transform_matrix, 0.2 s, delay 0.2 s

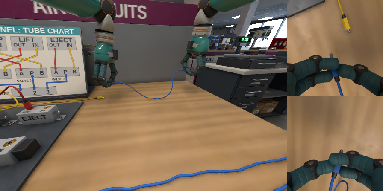R 635 -207 956, 10 4 -99, -93 -36 -10, 0, tips 0 -9 129, 12 0 127, -12 13 131. L 558 141 929, -2 10 -100, 97 -23 -4, 1, tips 0 12 129, 12 -3 127, -12 -10 131. Base. Head 0 26. Camera 200 0 1058, 90 0 -43, 0 -100 0
right matrix: 0.360 -0.928 0.096 0.635 -0.933 -0.357 0.041 -0.207 -0.003 -0.104 -0.995 0.956; gripper: 0.000; thumb: 0.000 -0.009 0.129; index: 0.012 0.000 0.127; middle: -0.012 0.013 0.131
left matrix: 0.232 0.973 -0.015 0.558 0.969 -0.230 0.096 0.141 0.090 -0.037 -0.995 0.929; gripper: 0.001; thumb: 0.000 0.012 0.129; index: 0.012 -0.003 0.127; middle: -0.012 -0.010 0.131
base: 0.000 0.000 0.000
head: 0.001 0.449

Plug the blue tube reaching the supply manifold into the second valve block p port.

right matrix: 0.121 -0.969 0.216 0.636 -0.978 -0.079 0.192 -0.116 -0.169 -0.234 -0.957 0.992; thumb: 0.000 0.001 0.123; index: 0.012 -0.003 0.125; middle: -0.012 0.000 0.124
left matrix: 0.264 0.965 0.011 0.566 0.952 -0.258 -0.163 0.181 -0.155 0.054 -0.986 0.971; gripper: 0.000; thumb: 0.000 0.001 0.123; index: 0.012 0.000 0.127; middle: -0.012 0.004 0.124
